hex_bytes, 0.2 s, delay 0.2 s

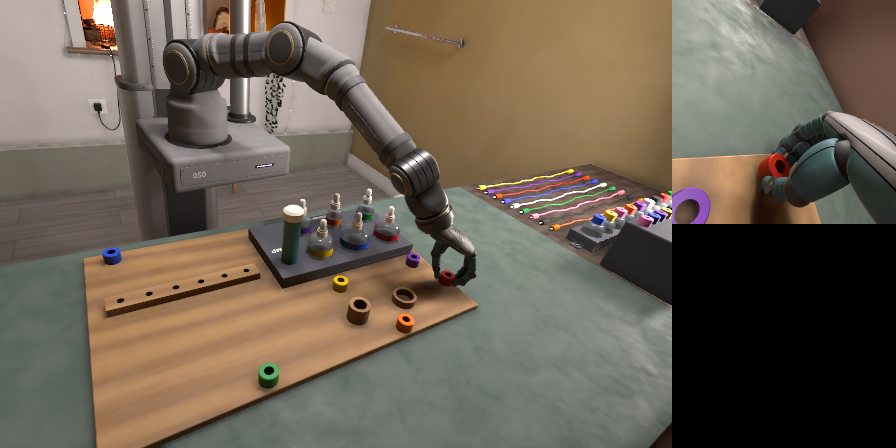R 264 408 546, 0 100 0, 97 0 -26, 19, tips 13 25 104, 19 57 105, 3 56 105. Base. Camera 1177, 7 51 86, 99 -13 0

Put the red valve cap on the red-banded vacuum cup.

8DA6AC6AA8067F47BFF32800800800800800800800800800800800800
